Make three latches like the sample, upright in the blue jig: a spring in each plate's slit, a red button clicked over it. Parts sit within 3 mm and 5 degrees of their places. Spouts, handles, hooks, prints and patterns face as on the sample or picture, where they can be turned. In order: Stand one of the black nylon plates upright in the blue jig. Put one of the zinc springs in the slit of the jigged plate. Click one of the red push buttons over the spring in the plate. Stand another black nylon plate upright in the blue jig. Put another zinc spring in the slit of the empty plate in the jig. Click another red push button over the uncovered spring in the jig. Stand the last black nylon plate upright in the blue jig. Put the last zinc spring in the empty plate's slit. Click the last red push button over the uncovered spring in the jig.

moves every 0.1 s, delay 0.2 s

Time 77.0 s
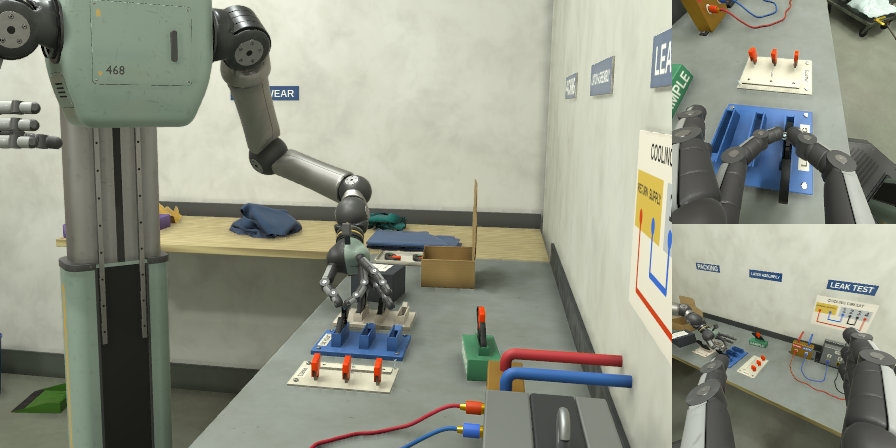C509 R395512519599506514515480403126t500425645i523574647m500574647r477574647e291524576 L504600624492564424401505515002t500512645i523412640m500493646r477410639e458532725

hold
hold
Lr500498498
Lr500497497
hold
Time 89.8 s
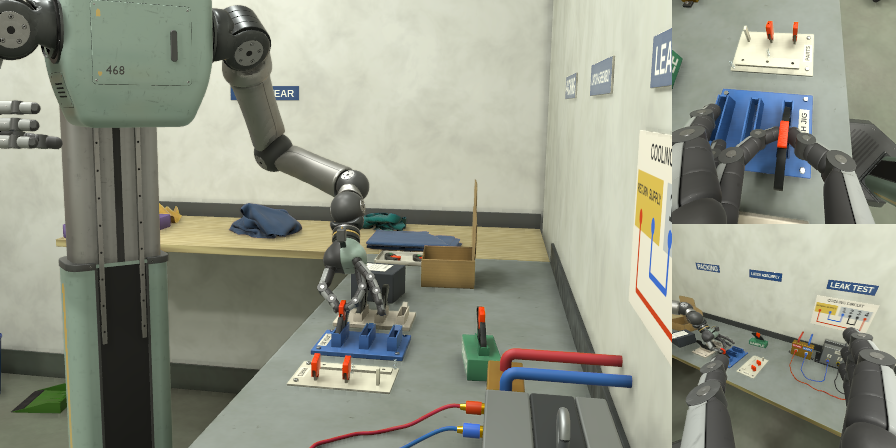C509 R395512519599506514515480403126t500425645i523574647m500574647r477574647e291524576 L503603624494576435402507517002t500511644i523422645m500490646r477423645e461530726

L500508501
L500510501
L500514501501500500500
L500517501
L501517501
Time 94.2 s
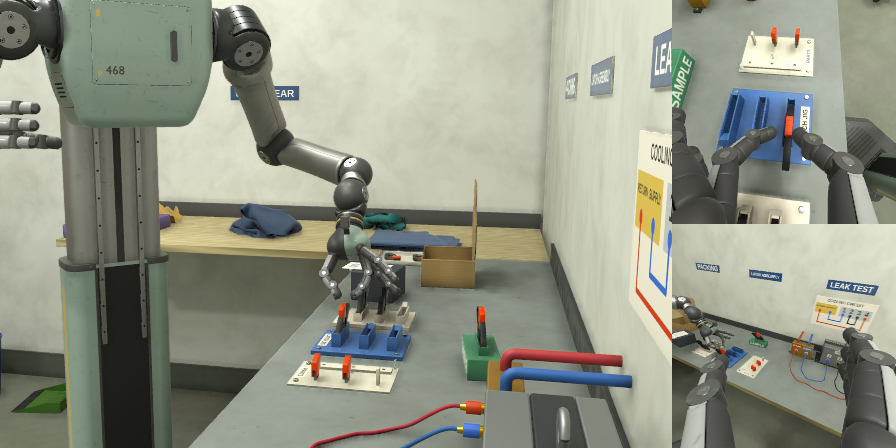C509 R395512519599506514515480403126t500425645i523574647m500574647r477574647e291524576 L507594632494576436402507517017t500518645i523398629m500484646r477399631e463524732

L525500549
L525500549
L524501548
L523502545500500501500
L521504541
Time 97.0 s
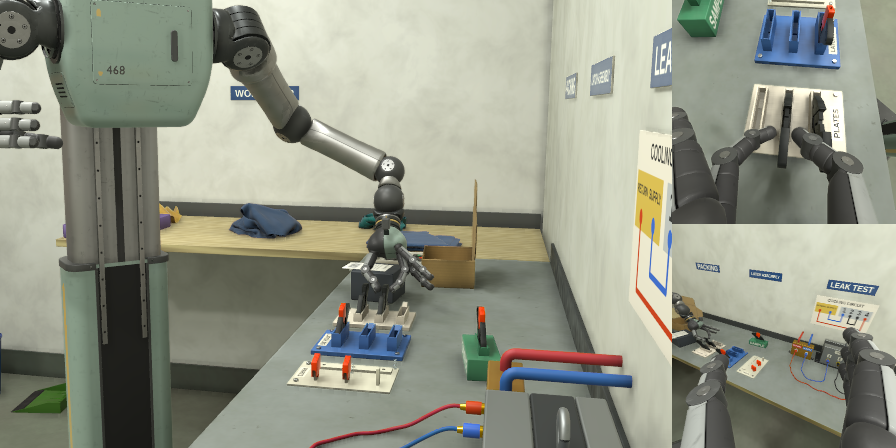C509 R395512520599506514515480403126t500425645i523574647m500574647r477574647e291524576 L527604672492576436402505517017t500518645i523398629m500483647r477399631e472513738

hold
Lt500497500m500503500r500498498
Lt500495500m500505500
hold
Lt500495500m500505500
Lt500495500m500505500
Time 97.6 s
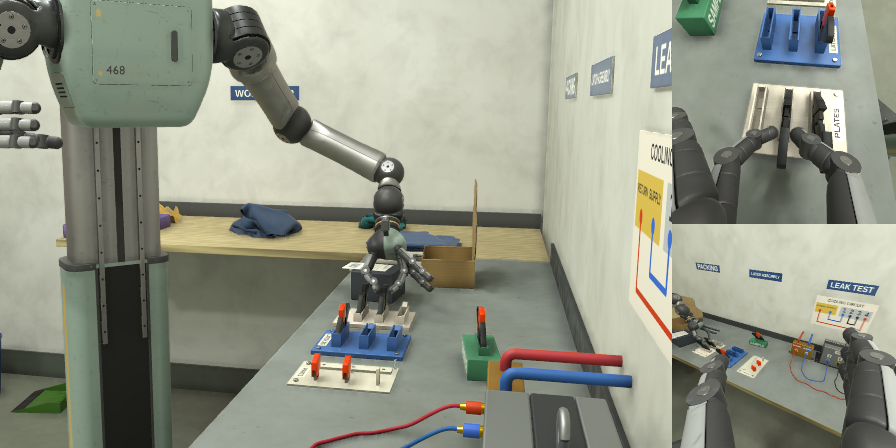C509 R395512520599506514515480403126t500425645i523574647m500574647r477574647e291524576 L527604672493576436402505517010t500515645i523398629m500487647r477400632e471513738

Lt500499500m500501500
Lt500490495i500501501m500517492r500499499
Lt500480489i500504504m500532481r500502501
L500500500t500472483i500507506m500541470r500505504
Lt500474484i500508506m500539472r500506505
L500497501t500473484i500507505m500540472r500505503
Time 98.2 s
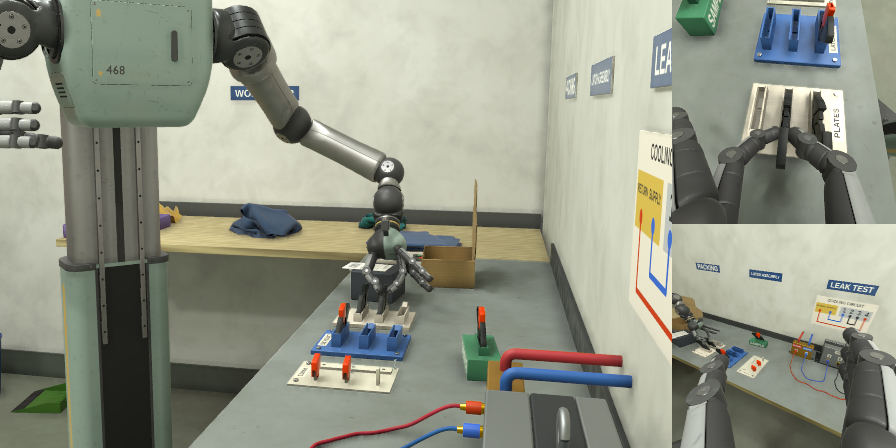C509 R395512520599506514515480403126t500425645i523574647m500574647r477574647e291524576 L527604672493576436402505517004t500511644i523400631m500490646r477403634e471513738

L499492501i500506505r500503502
L499485500t500474485i500507504r500502502
L498477499i500507504r500505503
L496477488i500506504r500504503
L492484470i500507504r500501501
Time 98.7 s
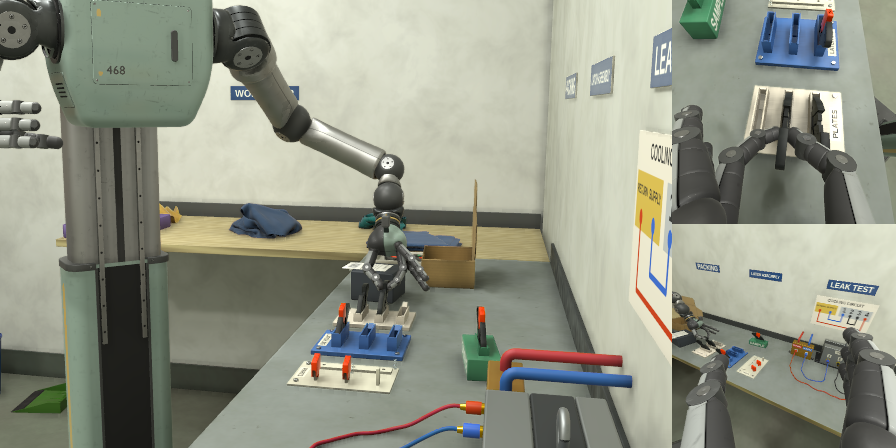C509 R395512520599506514515480403126t500425645i523574647m500574647r477574647e291524576 L527600672493577436402505517003t500511644i523411639m500490646r477409639e470511740

L490491456
L490496451
L490498451
L489499451i500502501
L489499454499499499500
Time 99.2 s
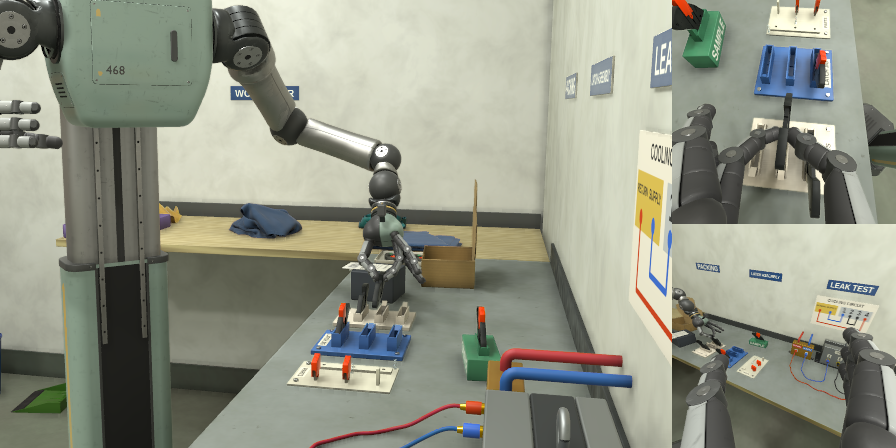C509 R395512520599506514515480403126t500425645i523574647m500574647r477574647e291524576 L523594653493577436402505517003t500511644i523419644m500490646r477413641e471517736

L490499459
L491500467
L494502475
L496503484
L498503493
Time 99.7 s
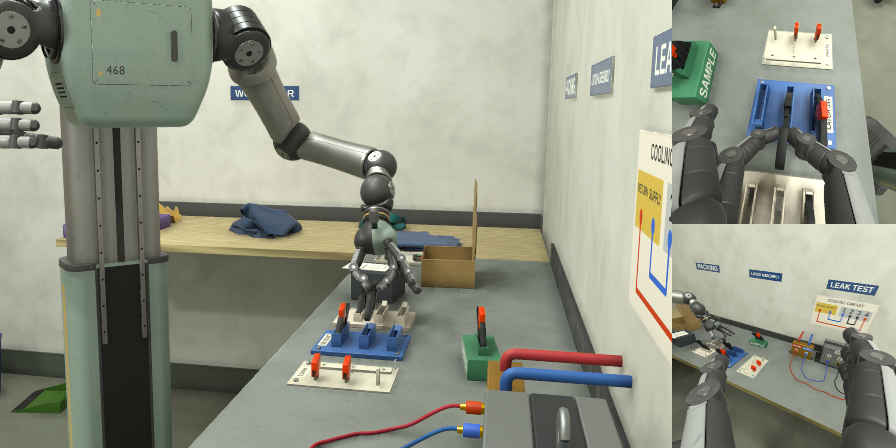C509 R395512519599506514515480403126t500425645i523574647m500574647r477574647e291524576 L518594630494576436402506517003t500511644i523420644m500490646r477413641e473525727

L499502498
hold
hold
hold
hold
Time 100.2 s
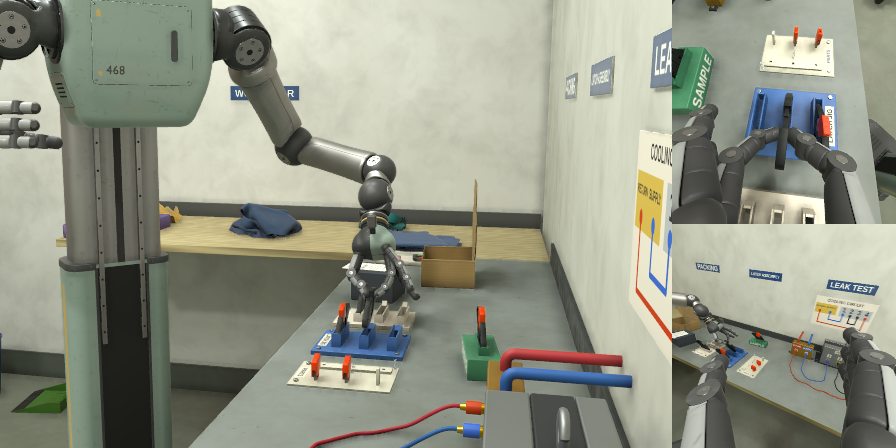C509 R395512520599506514515480403126t500425645i523574647m500574647r477574647e291524576 L518596627494576436402506517003t500511644i523420644m500490646r477413641e474526726

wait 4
L498504501500500499500
L498509501499499498500
L498512501499499498500
L499513501
L499513501
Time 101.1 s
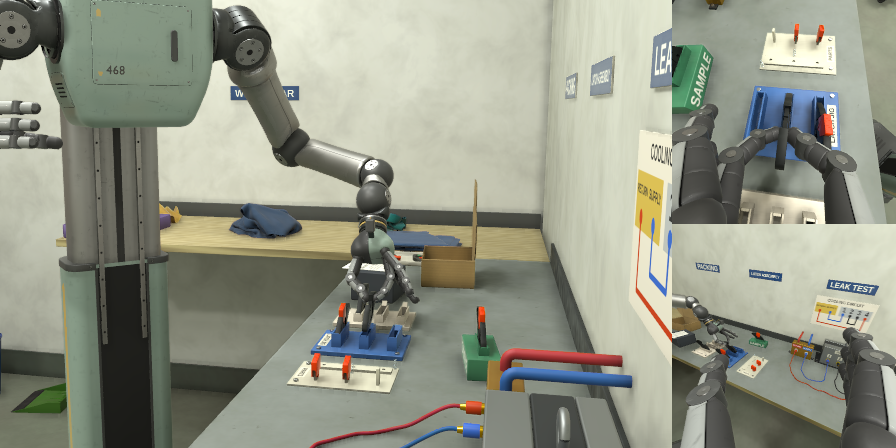C509 R395512519599506514515480403126t500425645i523574647m500574647r477574647e291524576 L517599627496576435402508516003t500511644i523420644m500490646r477413641e471527726

L500512501
L500509500
L500506500
hold
L499500501
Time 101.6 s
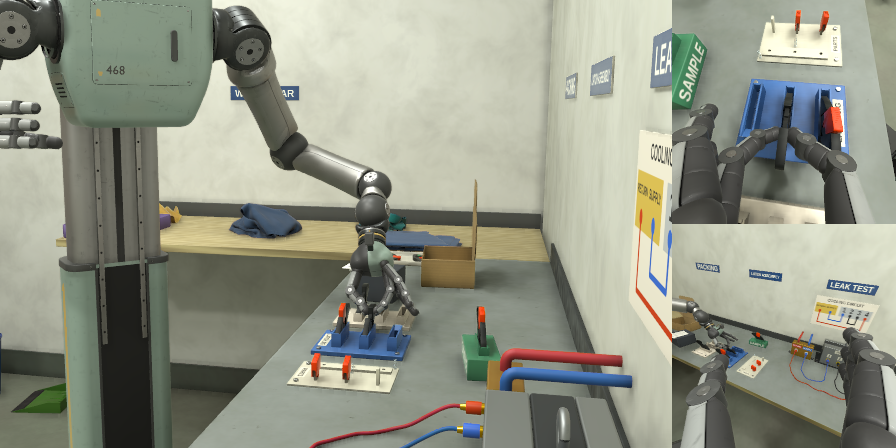C509 R395512519599506514515480403126t500425645i523574647m500574647r477574647e291524576 L517605627496576435402508516003t500511644i523420644m500490646r477413641e471529724

hold
hold
Lt500508500i500488492m500503497r500494495
Lt500514499i500484490m500493499
Lt500513498i500484489r500494495
Lt500513498i500485489m500493498r500494495
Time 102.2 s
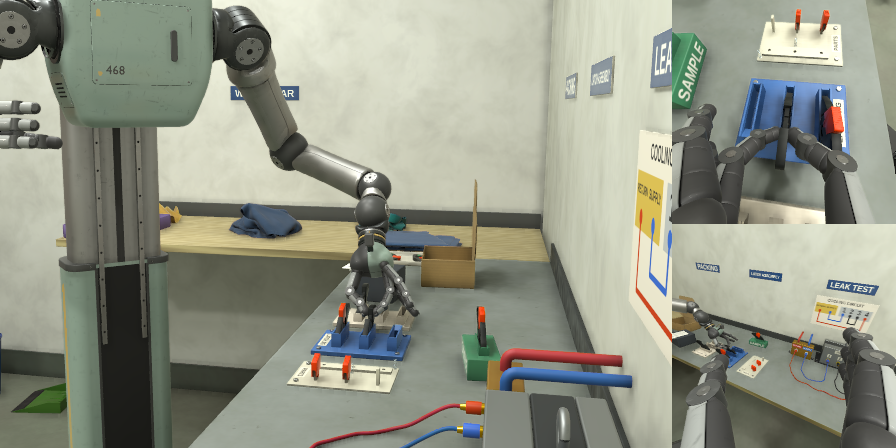C509 R395512519599506514515480403126t500425645i523574647m500574647r477574647e291524576 L517605627496576435402508516008t500515644i523412640m500490645r477411640e471529724

L500499501t500502501i500490492m500492501
Lt500498502m500496502
Lt500495502m500499502r500494495
Lm500501501
Lt500497501r500494495
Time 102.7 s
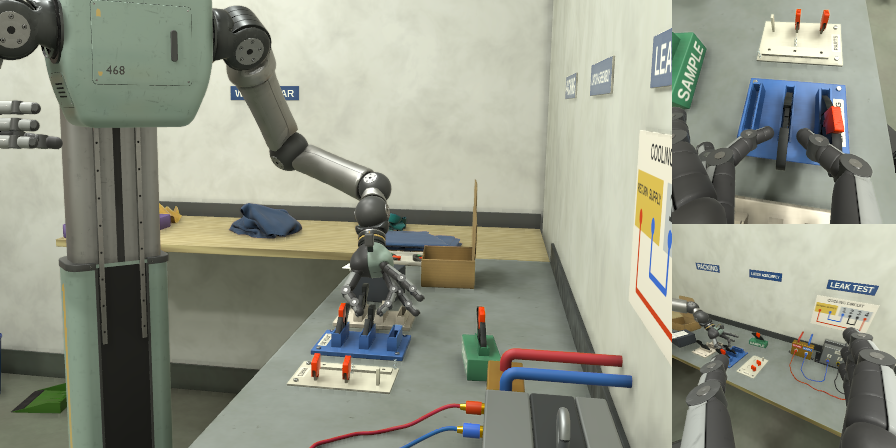C509 R395512519599506514515480403126t500425645i523574647m500574647r477574647e291524576 L517605627496576435402508516024t500522644i523397629m500480646r477410639e471529724

Lr500494495
hold
Lr500494495
Lt500499500r500488490
L499494501i500500501
L500488499t500494498i500502502m500509497r500491493
L502482491t500499500i500501501m500500501r500494494
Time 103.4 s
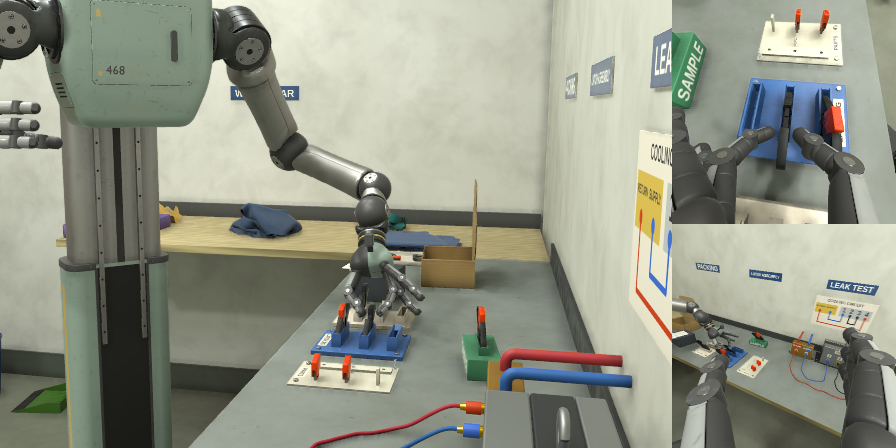C509 R395512519599506514515480403126t500425645i523574647m500574647r477574647e291524576 L517604627496576435402508516020t500519645i523397628m500482646r477404635e471529724

L505480480m500500501
L508486466500500501500t500493498i500500499m500509497r500499499
L510496457501501501500t500500501i500498498m500500501r500497497
L512501452500501501500t500496499i500498498m500507498r500497497
L512502451500501501500t500503501i500497498m500496502r500496496
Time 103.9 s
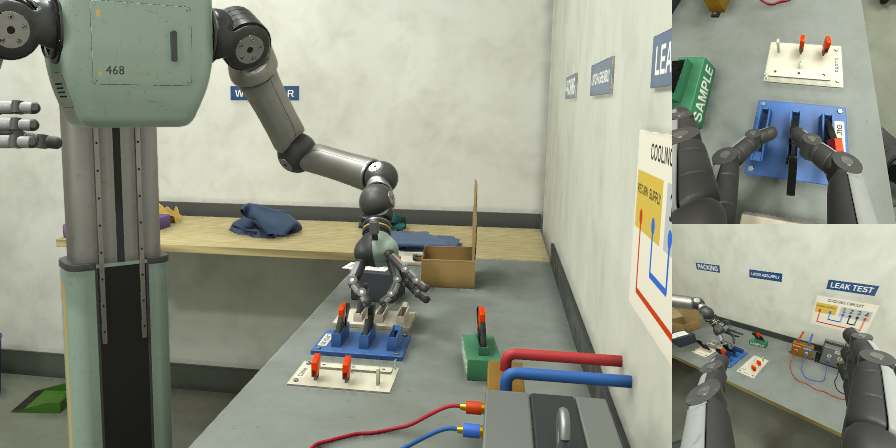C509 R395512520599506514515480403126t500425645i523574647m500574647r477574647e291524576 L520597613495576436402507516007t500514644i523401633m500489645r477402633e479532717

L511505452500501501500m500497501
L510509456500501501500i500496496r500496496
L507515462
L505520471500500501500i500498498
L502521482
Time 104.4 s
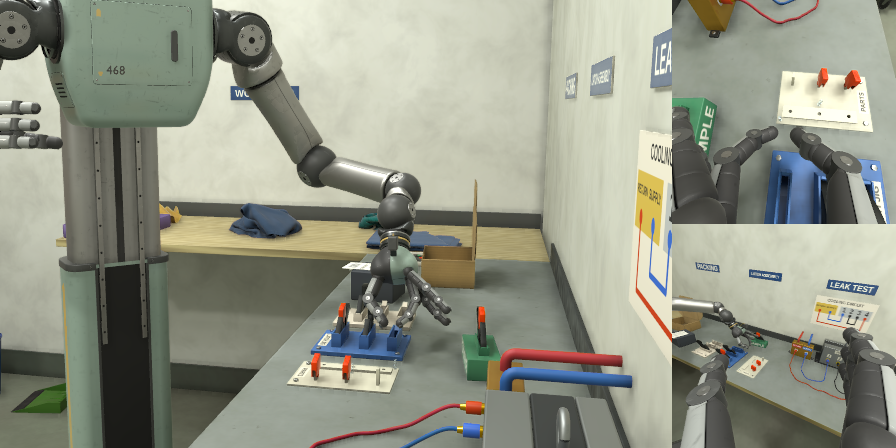C509 R395512519599506514515480403126t500425645i523574647m500574647r477574647e291524576 L526602588492576436402505518013t500517645i523398630m500485646r477402633e490538694

L501518492r500496496
L499512498
L499506500500500499500
hold
hold
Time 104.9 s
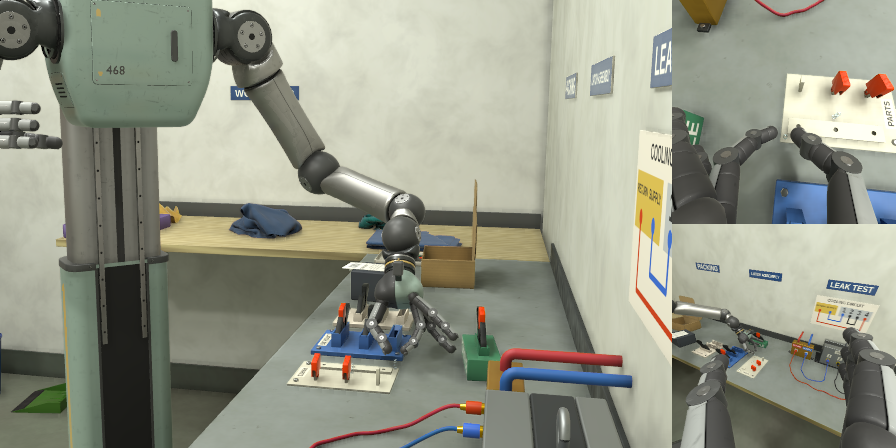C509 R395512520599506514515480403126t500425645i523574647m500574647r477574647e291524576 L527611583491576436402504518014t500517645i523397629m500485646r477403634e490540687

Lr500496496
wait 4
L501499502r500496497
hold
L500499501
Lr500496496
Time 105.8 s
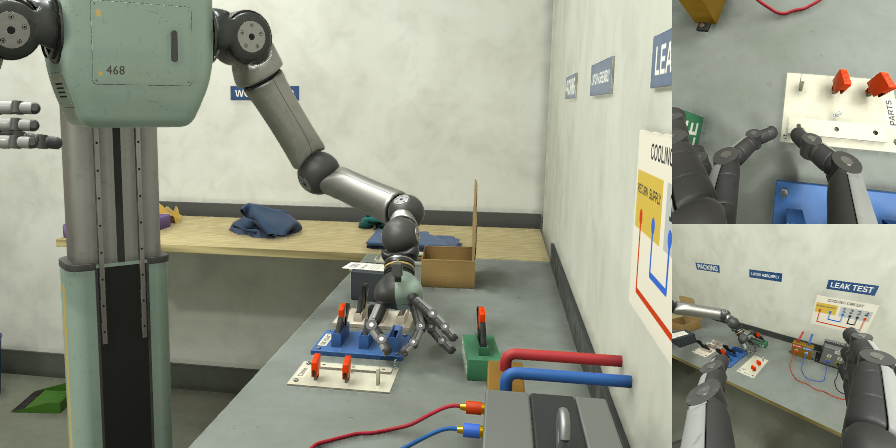C509 R395512519599506514515480403126t500425645i523574647m500574647r477574647e291524576 L527611583492576436402505518014t500517645i523397629m500485646r477402633e490540687

hold
Lr500496497
hold
hold
hold
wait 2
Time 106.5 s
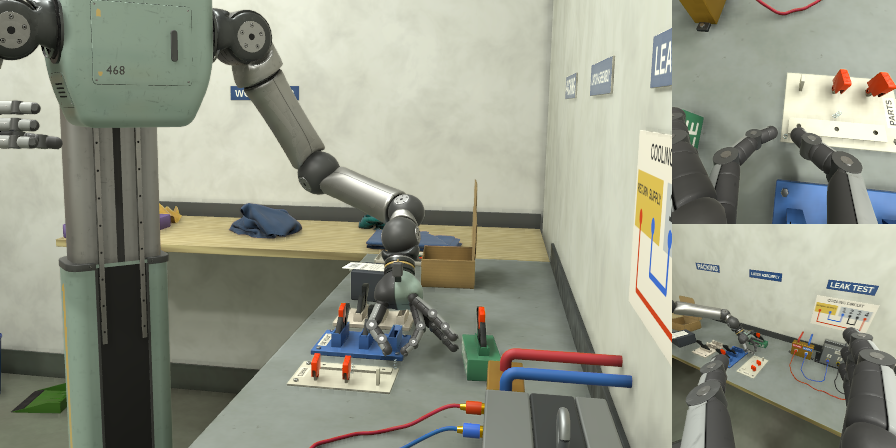C509 R395512519599506514515480403126t500425645i523574647m500574647r477574647e291524576 L527611583492576436402505518014t500517645i523397629m500485646r477397629e490540687

hold
L499504501
L498509501
L498511501
L499509501
L500506501
L500504501
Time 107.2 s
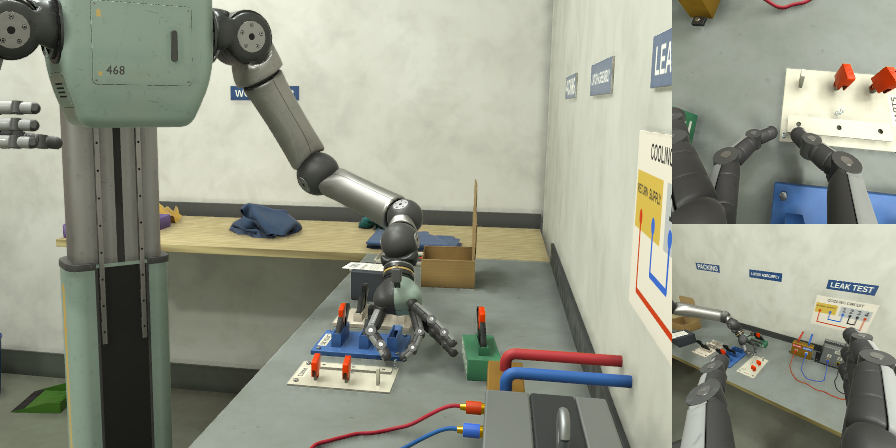C509 R395512519599506514515480403126t500425645i523574647m500574647r477574647e291524576 L526615583492576436402505518014t500517645i523397629m500485646r477397629e489540686

hold
L499501501
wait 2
Lt500498500m500503500
Lt500496500m500505500
hold
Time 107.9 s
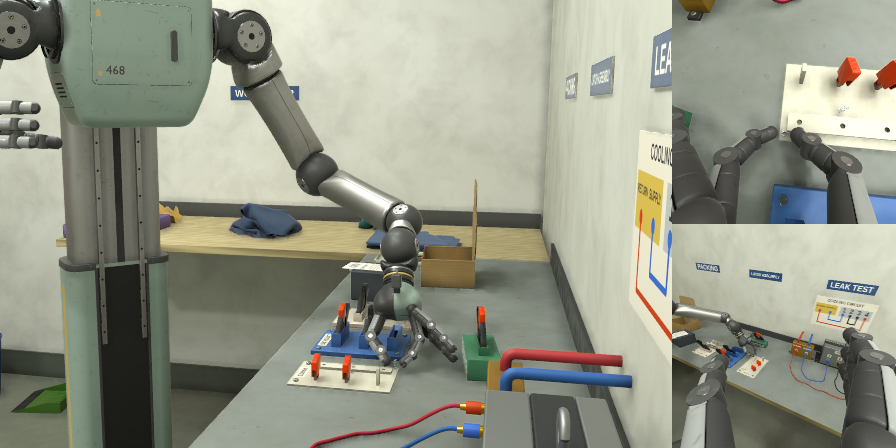C509 R395512519599506514515480403126t500425645i523574647m500574647r477574647e291524576 L526616583492576436402505518013t500516644i523397629m500485646r477397629e489541686

L500500500t500497501m500505500
Lt500497501m500505500
Lt500497501m500505500
Lt500501500m500501499
Lt500498499i500502502m500505498r500502502
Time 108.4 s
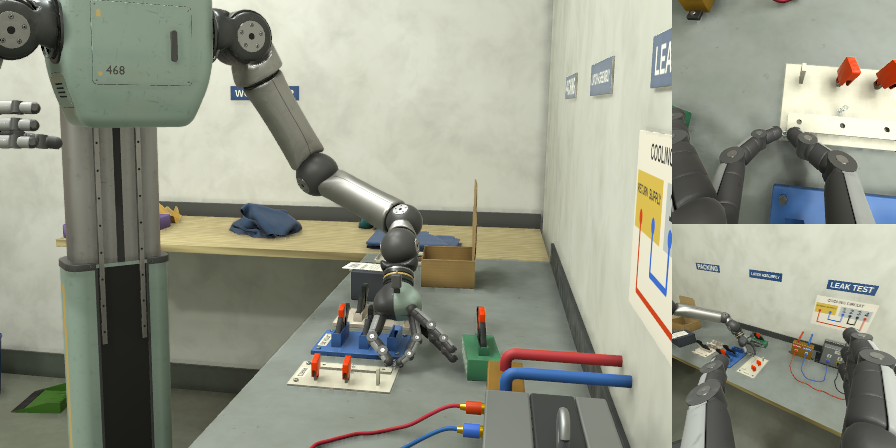C509 R395512520599506514515480403126t500425645i523574647m500574647r477574647e291524576 L526616583491576436402504518003t500512645i523397629m500491647r477397629e489540686

Lt500496498i500506505m500508496r500506505
hold
Lt500495498i500506505r500506505
Li500506505r500506505
L500497500i500506505r500506505
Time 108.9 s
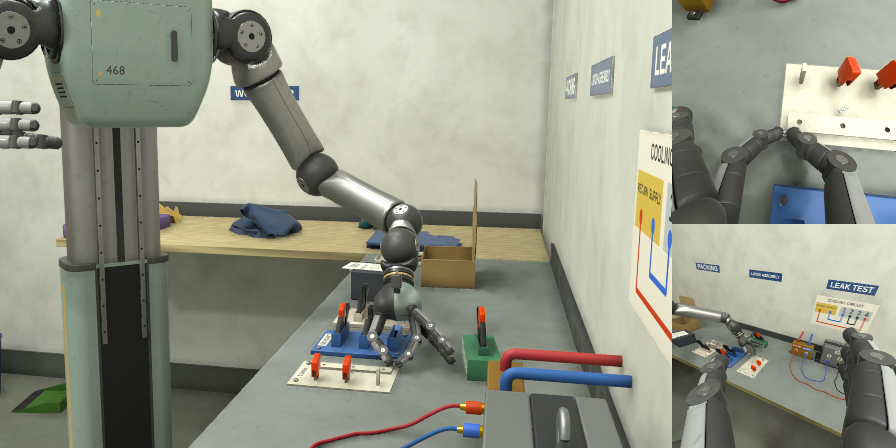C509 R395512519599506514515480403126t500425645i523574647m500574647r477574647e291524576 L527616583491576436402505518001t500512644i523403633m500492646r477402633e489540686

L500493500i500507505r500507505
L500486501
L499478502
L498470506i500503502r500503502
L496464515
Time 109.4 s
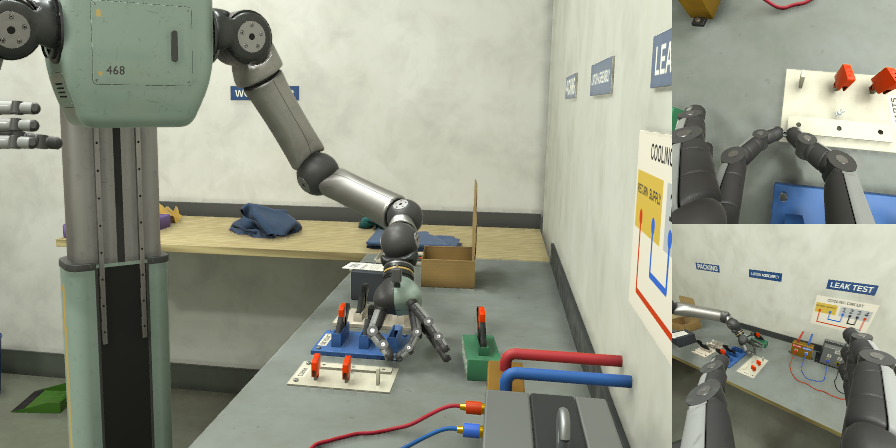C509 R395512519599506514515480403126t500425645i523574647m500574647r477574647e291524576 L526611583492576436402505518001t500511644i523411640m500492646r477411639e490540688

L493468527i500503502r500503502
L490480539500500500500
L488491547500499500500
L487497550499499500500
L489500547
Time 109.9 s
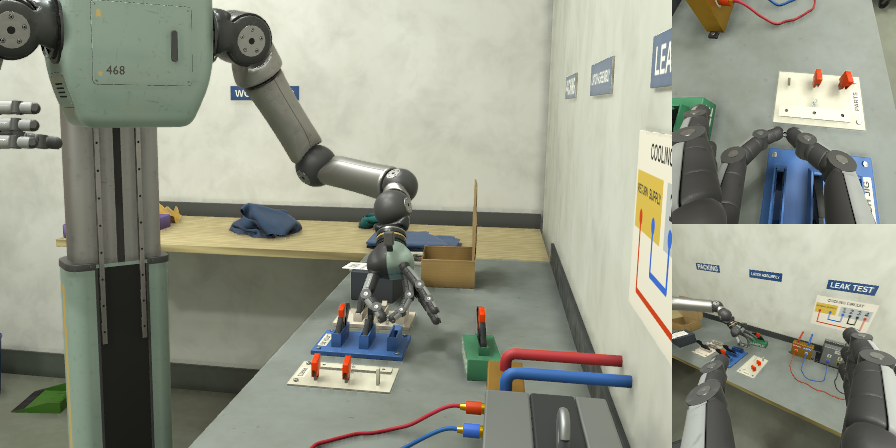C509 R395512519599506514515480403126t500425645i523574647m500574647r477574647e291524576 L523598599493577436402505517001t500511644i523414641m500492646r477413641e486535705

L490501543500500499500
L492504534
L495506524
L498507515
L499505507
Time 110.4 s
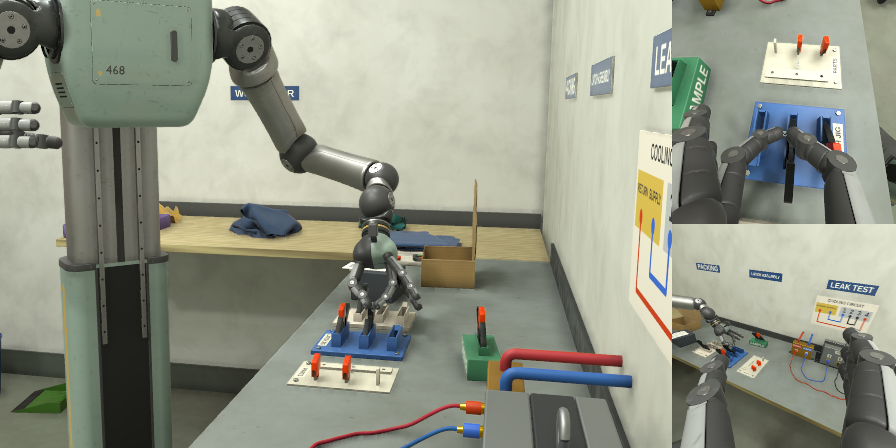C509 R395512520599506514515480403126t500425645i523574647m500574647r477574647e291524576 L518599619494577436402506517001t500511644i523414641m500492646r477413641e476530721

L499504503
hold
hold
hold
hold
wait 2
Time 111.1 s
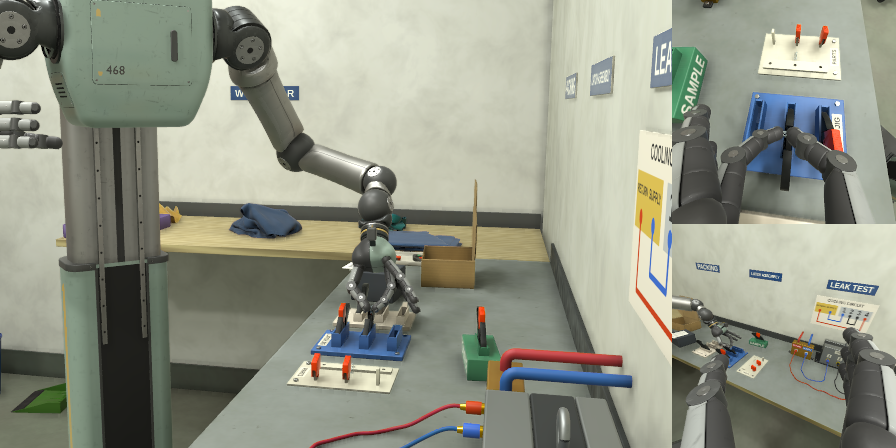C509 R395512519599506514515480403126t500425645i523574647m500574647r477574647e291524576 L518601621494577436402506517001t500511644i523414641m500492646r477413641e475530721

L500502502
L501506503
L501507502
L500506501
hold
L499501501
L498500501
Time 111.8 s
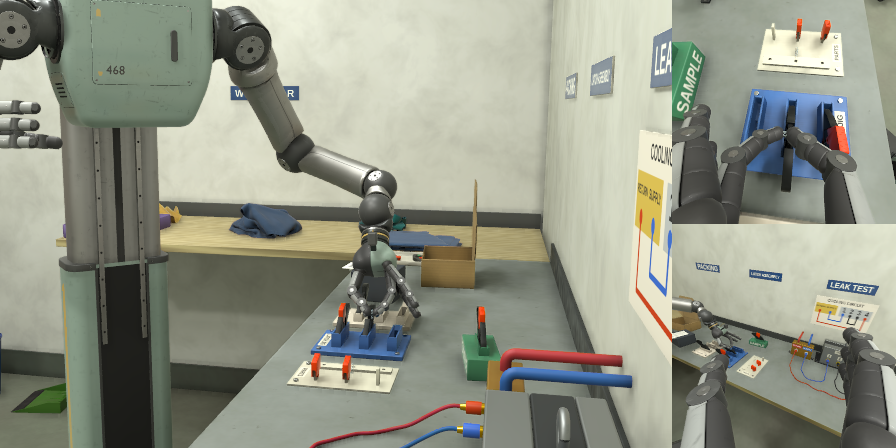C509 R395512519599506514515480403126t500425645i523574647m500574647r477574647e291524576 L518604621494577436402506517001t500511644i523414641m500492646r477413641e475530721

L497500502
L496500502
hold
L498500501
L499501501
